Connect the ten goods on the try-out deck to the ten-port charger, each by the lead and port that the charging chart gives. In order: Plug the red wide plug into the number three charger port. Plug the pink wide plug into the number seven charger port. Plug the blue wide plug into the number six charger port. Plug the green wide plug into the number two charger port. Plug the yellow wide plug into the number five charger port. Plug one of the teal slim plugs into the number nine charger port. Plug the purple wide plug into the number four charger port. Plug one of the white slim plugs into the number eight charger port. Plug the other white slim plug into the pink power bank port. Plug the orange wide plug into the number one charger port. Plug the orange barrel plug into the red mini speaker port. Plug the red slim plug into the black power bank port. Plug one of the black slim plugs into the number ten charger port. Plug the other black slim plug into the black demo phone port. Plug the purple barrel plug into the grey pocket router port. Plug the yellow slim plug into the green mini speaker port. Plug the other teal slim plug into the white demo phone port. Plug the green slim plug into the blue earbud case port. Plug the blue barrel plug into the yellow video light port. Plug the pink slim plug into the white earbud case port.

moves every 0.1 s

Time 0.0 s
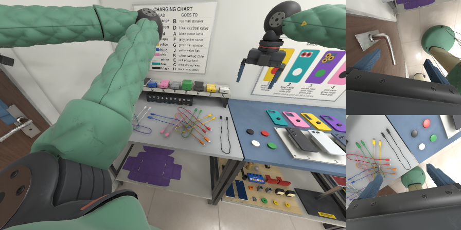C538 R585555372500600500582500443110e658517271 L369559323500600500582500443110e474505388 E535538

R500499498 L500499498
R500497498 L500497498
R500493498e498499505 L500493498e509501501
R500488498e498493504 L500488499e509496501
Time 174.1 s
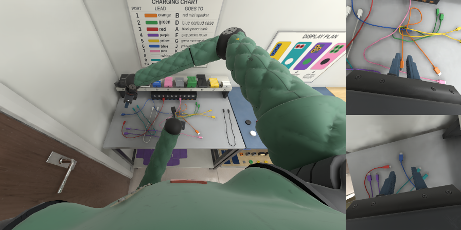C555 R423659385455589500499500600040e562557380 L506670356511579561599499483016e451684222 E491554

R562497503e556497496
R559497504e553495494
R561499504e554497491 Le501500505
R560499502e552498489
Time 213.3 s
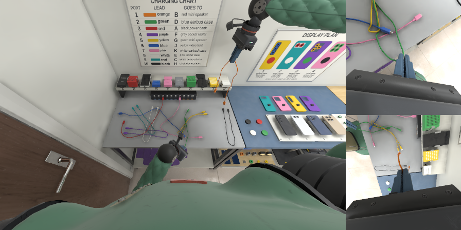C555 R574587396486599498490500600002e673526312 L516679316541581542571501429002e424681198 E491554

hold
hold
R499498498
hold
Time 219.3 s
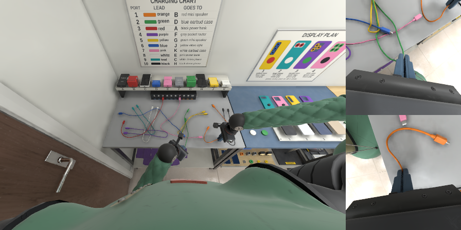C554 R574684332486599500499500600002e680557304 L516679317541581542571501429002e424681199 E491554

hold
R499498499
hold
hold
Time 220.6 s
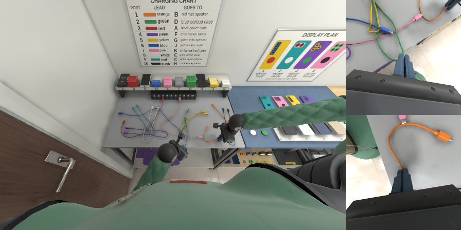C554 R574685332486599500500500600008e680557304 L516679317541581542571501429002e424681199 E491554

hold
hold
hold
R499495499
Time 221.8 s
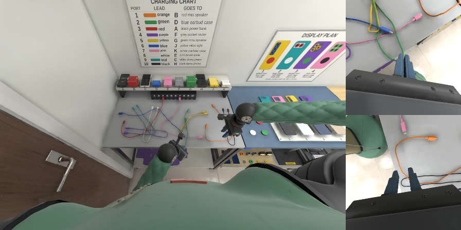C554 R574663332486599500499500600024e686556288 L515679317541581542571501429002e424681199 E491554

hold
hold
hold
L500500504500499500500
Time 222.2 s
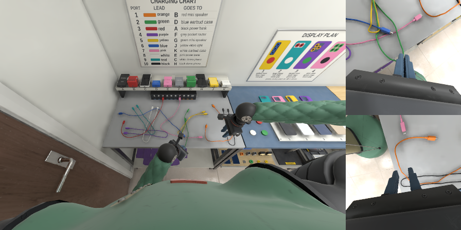C554 R574663332486599500499500600024e686556288 L516679317541581542571501429002e424681199 E491554

L501502511499497501500
L502503515499496501500
L503504516499496501500
L503505514499496501500
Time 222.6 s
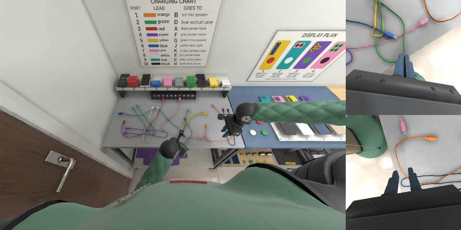C554 R574663332486599500499500600024e686556288 L517681323538582543574500433002e429683203 E491554

L503505513499496501500
L502506510499497500500
L501506508
L500504504500499500500
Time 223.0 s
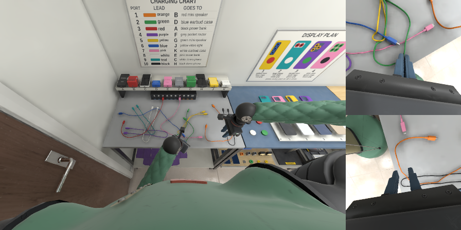C554 R573663332486599500499500600024e686556288 L518684328536583543577500436002e432683206 E491554

hold
hold
hold
hold
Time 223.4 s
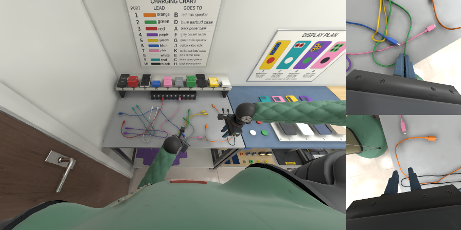C554 R574663332486599500499500600024e686556288 L518685328535583543577500437002e433683206 E491554

L499499499500500500516
hold
hold
hold
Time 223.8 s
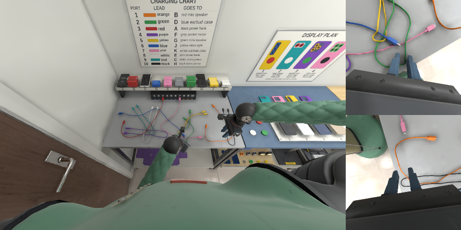C554 R574663332486599500499500600024e686556288 L518685328535583543577500437018e433683206 E491554

L500495499
L499484500
L499476504500498500500
L499475514500495500500
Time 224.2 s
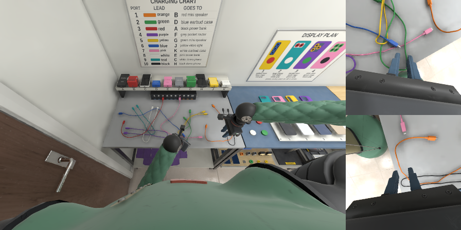C554 R574663332486599500499500600024e686556288 L518679329535583543578500437018e435684208 E491554

L499480523500491500500
L497487530500488500500
L497493533500487500500
R499498499 L497497534500487500500
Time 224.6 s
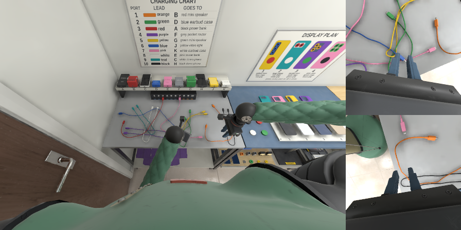C554 R573663332486599500499500600024e686556288 L517674341528583548587500450018e445684217 E491554

L497499532501488500500
L498499527501491500500
L498499520500495500500
L498499510
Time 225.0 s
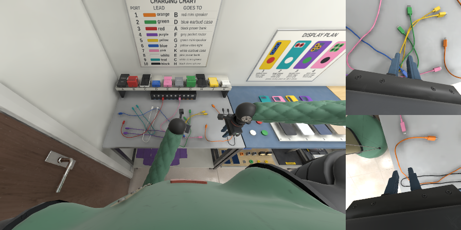C555 R573663332486599500499500600024e686556288 L516674353521583551593500462018e452684224 E491554

hold
hold
L502503505501499500505
L505507511
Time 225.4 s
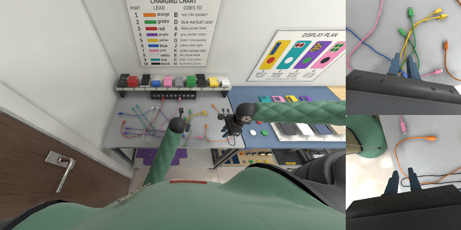C554 R573663332486599500499500600024e686556288 L516675355521583552593500463018e453684225 E491554

L507510514
L507511514
L505513513
L503513510
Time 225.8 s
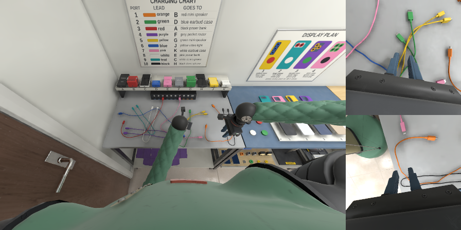C555 R573663332486599500499500600024e686556287 L519680361520583552593500463023e454683229 E491554

L502513506501500500500
L500510503
L499505500
L499501500
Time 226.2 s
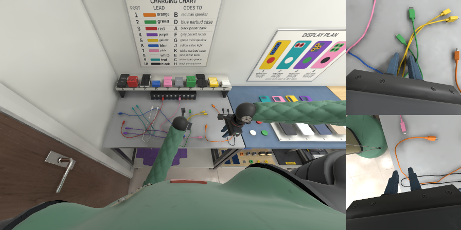C555 R573663331486599500499500600024e686556287 L520685363520583552593501463023e454684229 E491554

hold
L499499499500500500477
hold
hold
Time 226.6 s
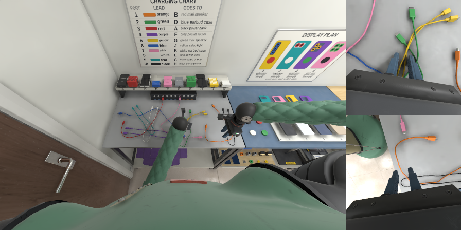C555 R573663332486599500499500600024e686556287 L520685363520583552593501463015e454684229 E491554

hold
hold
hold
R489497514
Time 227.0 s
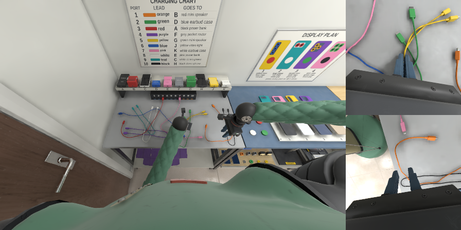C555 R573663332486599500499500600024e686556288 L520685363520583552593501463002e454684229 E491554

R479494530500500501500
R471493543500500502500 L499499500
R467492548500500502500
R465491550501500502500e474498552
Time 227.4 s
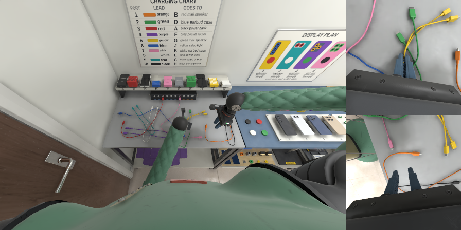C555 R562661348484599499499501600024e678557306 L520685363520583552593501463002e454684229 E491554

R464490551501500503500
R465490550500500503500
R464491550500500503500
R462492548501500503500e469501542
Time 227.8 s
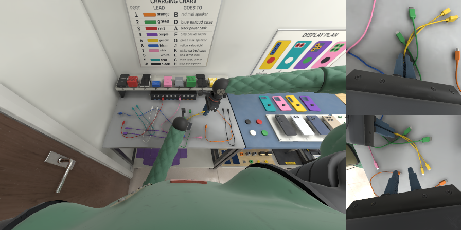C555 R548657370480598499499501600024e666557326 L520685363520583552593501463002e454684229 E491554

R458493544501500504500e466499542
R451495537501500504500
R445498529501500504500
R442501518500500504500
